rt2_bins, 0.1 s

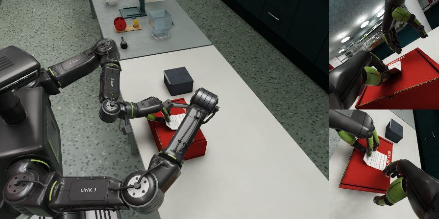R 558 -100 142, -6 -13 -99, 31 94 -14, 71, tips 15 4 125, 21 89 125, 4 90 125, -12 90 122, -27 92 108. L 499 -1 118, 59 0 -81, -81 -8 -58, 0, tips 15 -42 124, 24 -51 126, 6 -54 125, -10 -43 56, -22 -41 51. Base. Camera 269 -680 866, 23 68 -70, 95 -31 1

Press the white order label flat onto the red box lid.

0 128 128 128 128 128 128 67 128 128 128 128 128 128 128 128 128 128 128 128 128 128 128 128 128 128 128 128 128 255 128 128 128 128 128 128 128 128 128 128 128 128 128 128 128 128 128 128
